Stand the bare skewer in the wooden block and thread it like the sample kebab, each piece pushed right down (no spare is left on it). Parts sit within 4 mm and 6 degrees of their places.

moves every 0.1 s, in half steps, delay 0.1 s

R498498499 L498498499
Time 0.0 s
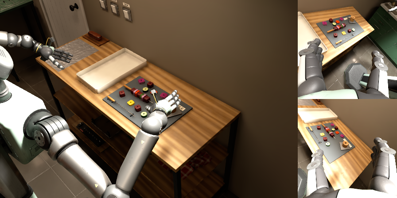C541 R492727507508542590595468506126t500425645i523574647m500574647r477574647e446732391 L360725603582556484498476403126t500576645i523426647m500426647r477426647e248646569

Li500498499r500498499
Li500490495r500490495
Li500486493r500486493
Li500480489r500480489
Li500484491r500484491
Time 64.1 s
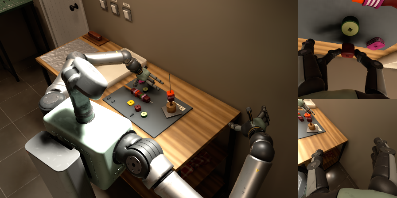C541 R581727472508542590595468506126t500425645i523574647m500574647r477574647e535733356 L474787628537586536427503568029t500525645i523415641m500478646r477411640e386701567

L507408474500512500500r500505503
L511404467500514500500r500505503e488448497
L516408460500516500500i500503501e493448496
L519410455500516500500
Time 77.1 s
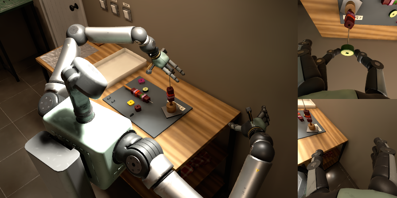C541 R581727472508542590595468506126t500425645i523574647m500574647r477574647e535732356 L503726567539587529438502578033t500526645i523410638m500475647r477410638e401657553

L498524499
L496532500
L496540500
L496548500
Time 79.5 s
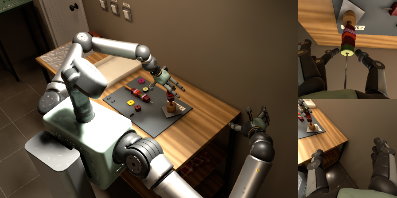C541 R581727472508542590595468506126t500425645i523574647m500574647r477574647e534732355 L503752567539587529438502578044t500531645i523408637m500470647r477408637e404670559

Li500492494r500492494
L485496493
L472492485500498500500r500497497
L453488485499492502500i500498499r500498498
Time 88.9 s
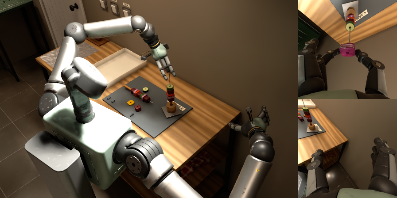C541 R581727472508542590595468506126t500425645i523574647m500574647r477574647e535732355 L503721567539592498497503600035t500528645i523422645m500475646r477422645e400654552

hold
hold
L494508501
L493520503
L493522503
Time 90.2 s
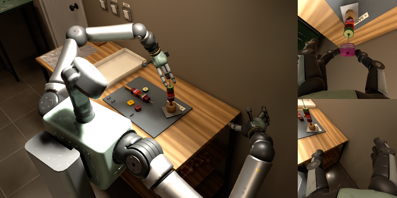C541 R581727472508542590595468506126t500425645i523574647m500574647r477574647e535732355 L503733568539592498497503600035t500528645i523422645m500475646r477422645e400661556

L497554498
L497548498
L497538498
L497524501
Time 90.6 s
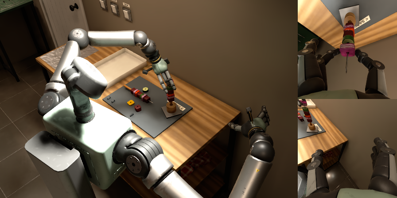C541 R581727472508542590595468506126t500425645i523574647m500574647r477574647e534732355 L503744568539592498497503600035t500528645i523422645m500475646r477422645e400666558

L497514501t500493498i500501500m500508499
L497506498
L497502498
hold
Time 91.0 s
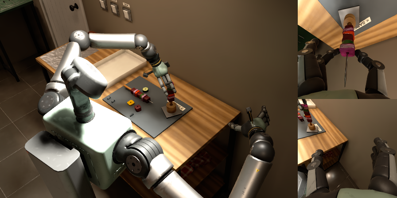C541 R581727472508542590595468506126t500425645i523574647m500574647r477574647e534732355 L503748568540592498497503600035t500528644i523423645m500475646r477422645e401668559

hold
L497500501t500496499m500507498
Lt500499500m500502500
L496498500t500501500m500499500
hold
Lt500501500m500499500
Lt500501500
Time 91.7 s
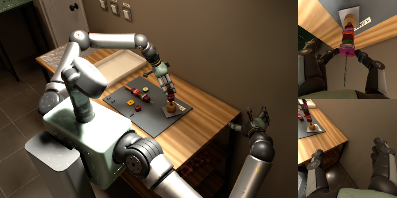C541 R581727472508542590595468506126t500425645i523574647m500574647r477574647e535732355 L503748568539592498497503600039t500529644i523423645m500473647r477422645e401668559

Lt500504500i500497499m500497500r500497499
Lt500508500i500490495m500492500r500490495
Li500486493m500493500r500486492
Lt500505501i500486492r500486492
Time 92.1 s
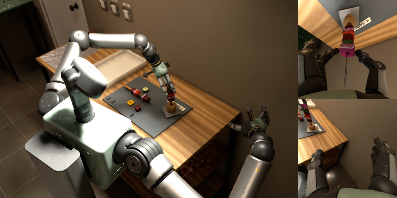C541 R581727472508542590595468506126t500425645i523574647m500574647r477574647e535732355 L503748568539592498497503600044t500532644i523420644m500470647r477419644e401668559

L496498500i500487492r500487491
L482496498i500489492r500489492
L465494499500498500500i500491493r500495495
L445496501500496500500r500493494
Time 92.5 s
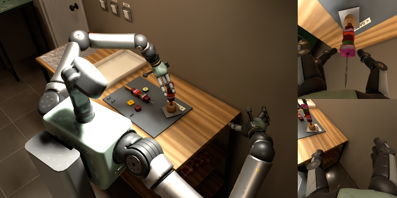C541 R581727472508542590595468506126t500425645i523574647m500574647r477574647e534732355 L502748568539592498497503600054t500537645i523402634m500465647r477404635e399668559

L430502503500492500500i500496497r500496496
L416514506499486502500i500498498e430504510
L406528509499482502500t500498500m500502500e426510508
L410544512499480502500m500503500e431520508
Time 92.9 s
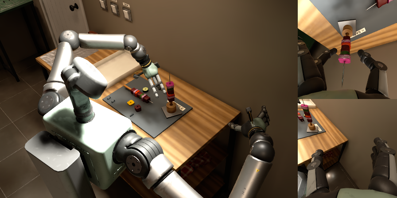C541 R581727472508542590595468506126t500425645i523574647m500574647r477574647e534732355 L488749569539592501491503600054t500537645i523399630m500465647r477398630e386668561

L413556514499478502500t500494499i500501500m500508499r500503503
L419562515501476503500t500497500i500498498m500502500r500499500
L427568515500474504500t500496499i500498498m500505499r500501501
L432572514498474503500t500500501m500498500r500499499
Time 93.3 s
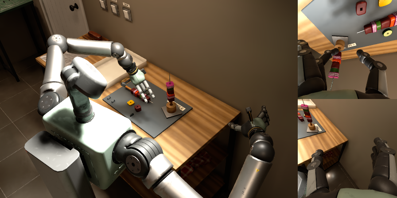C541 R581727472508542590595468506126t500425645i523574647m500574647r477574647e535732355 L469761572537592508474503597045t500533645i523402633m500470646r477398630e370674563

L439576511499474502500t500501500i500496496r500499499
L452570508500478500500t500501500e482530503
L466560505499484502500e495524504
L482542503502490501500e502518504
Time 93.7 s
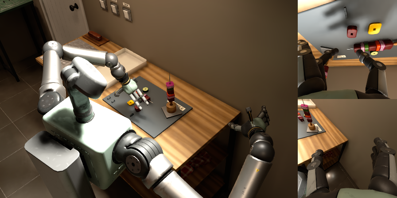C541 R581727472508542590595468506126t500425645i523574647m500574647r477574647e535732355 L457777575534593513456503590046t500533645i523402633m500469646r477399631e363682564

L490532501e510516504
L497518501500498500500i500496496e505512503
L498506499e503508502
Le504500500
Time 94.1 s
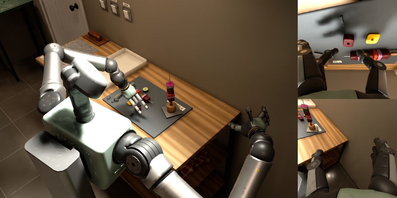C541 R581727472508542590595468506126t500425645i523574647m500574647r477574647e535732356 L455785576533593515452503588047t500533645i523402633m500469646r477399630e363685564

hold
Li500494494
hold
L497500501i500496496
Li500496496
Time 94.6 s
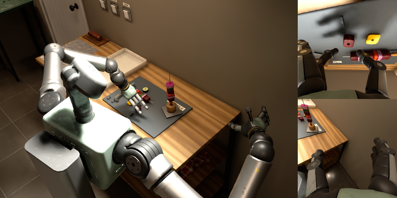C541 R581727472508542590595468506126t500425645i523574647m500574647r477574647e535732356 L455785576533593515452503587047t500533645i523401632m500469646r477399630e363685564

L498508499
L498522499i500496496
L498532499e504530505
L498536499e504536505
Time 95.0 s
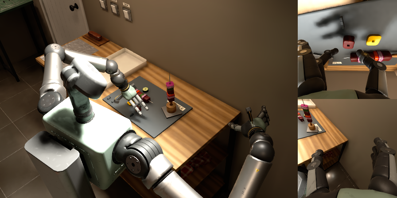C541 R581727472508542590595468506126t500425645i523574647m500574647r477574647e535732356 L455787576532593515452503587047t500533645i523402633m500469646r477399630e364686565

L498532499e507528504
L498524499i500496496
L497516498t500497500m500503500
L497508498t500493500m500506500
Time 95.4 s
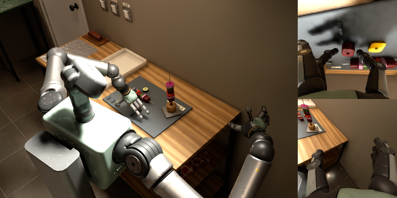C541 R581727472508542590595468506126t500425645i523574647m500574647r477574647e535732355 L455794576533593515452503587047t500533645i523402633m500469646r477399630e365692565

L498502499t500490500m500510500
Lt500497500i500496496m500503500r500499499
Lt500494499i500498499m500508498r500502501
Lt500498500i500495496m500501500r500499499
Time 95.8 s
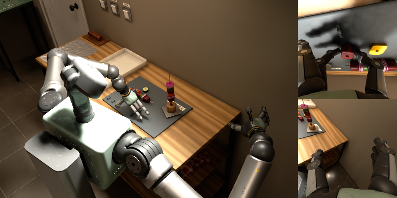C541 R581727472508542590595468506126t500425645i523574647m500574647r477574647e534732355 L455795576533593515452503587033t500526645i523402633m500476646r477399631e365693565

Lt500499500m500500501
Lt500497499i500498498m500504499r500497497
Lt500494498i500503503m500510497r500501501
Li500506505m500509497r500505504
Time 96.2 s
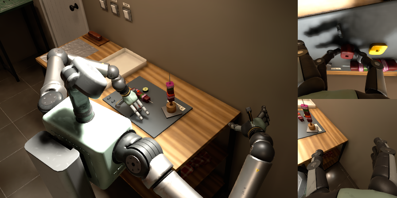C541 R581727472508542590595468506126t500425645i523574647m500574647r477574647e534732355 L455795576533593515452503587032t500526645i523398630m500476647r477401632e365693565

Lt500494499i500506505m500508498r500506505
L497492501t500494499i500506505r500506505
L497480501i500506505r500505504
L500460500i500507505m500508498r500504503
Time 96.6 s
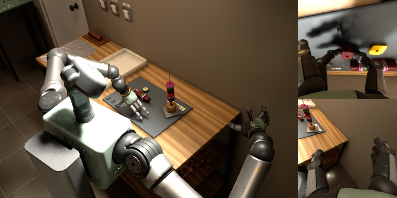C541 R581727472508542590595468506126t500425645i523574647m500574647r477574647e534732355 L455795576533593515452503587029t500524644i523404635m500478646r477407637e365693565

L501442498
L505422496500502500500
L509408496500504500500i500503502m500509498e500452493
L517402496500506500500
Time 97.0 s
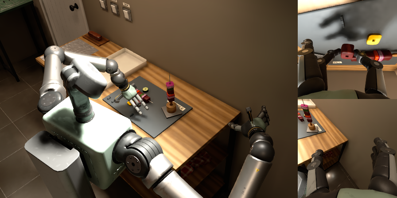C541 R581727472508542590595468506126t500425645i523574647m500574647r477574647e534732355 L455783576533593515452503588029t500524645i523411640m500478646r477410640e362688564

L525402494500506500500
L530406493499508502500
L536406495499508502500
L542406493500508500500e536450492
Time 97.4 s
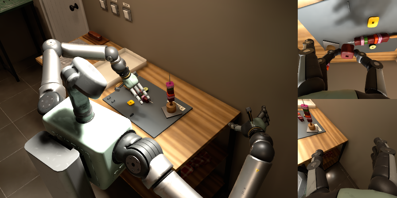C541 R581727472508542590595468506126t500425645i523574647m500574647r477574647e535732355 L462760575533593513457503590029t500524645i523413641m500478646r477411640e366675563

L546412491500508500500e540450490
L550412492500508500500
L553416491500508500500
L560418491500508500500
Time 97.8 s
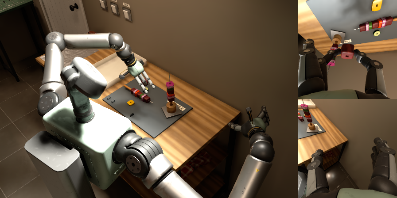C541 R581727472508542590595468506126t500425645i523574647m500574647r477574647e535732356 L471743573534594511462503593029t500524645i523413641m500478646r477411640e373667561

L566422490500508500500
L569430489501508498500
L572438487501508498500e574462473
L571450488500508500500
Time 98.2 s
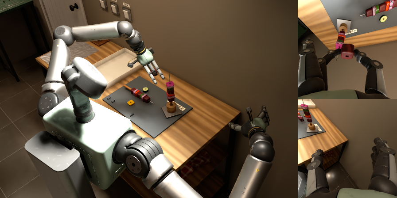C541 R581727472508542590595468506126t500425645i523574647m500574647r477574647e535732356 L485726570534594509468503595029t500524645i523413641m500478646r477411640e386659557

L563468490500506500500
L550488492501504498500
L534500495501502498500
L518504497
